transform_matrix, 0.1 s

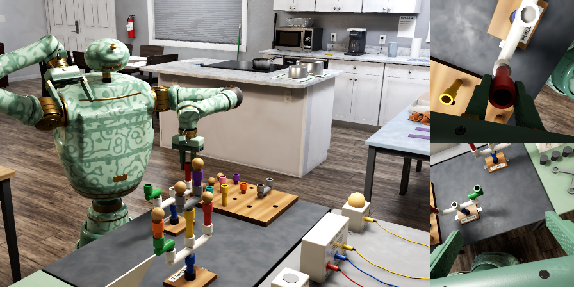R 291 -204 459, 60 14 -78, 23 -97 0, 110. L 412 158 183, 0 -1 -100, -86 -51 0, 29. Base. Camera 1771 -721 781, -77 57 -30, 59 81 1
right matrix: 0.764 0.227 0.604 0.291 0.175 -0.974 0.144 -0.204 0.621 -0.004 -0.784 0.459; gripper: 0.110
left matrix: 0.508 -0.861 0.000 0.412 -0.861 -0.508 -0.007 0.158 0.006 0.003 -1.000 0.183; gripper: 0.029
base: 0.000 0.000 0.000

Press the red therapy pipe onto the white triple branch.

left matrix: 0.508 -0.861 -0.001 0.412 -0.861 -0.508 -0.007 0.158 0.005 0.004 -1.000 0.184; gripper: 0.050
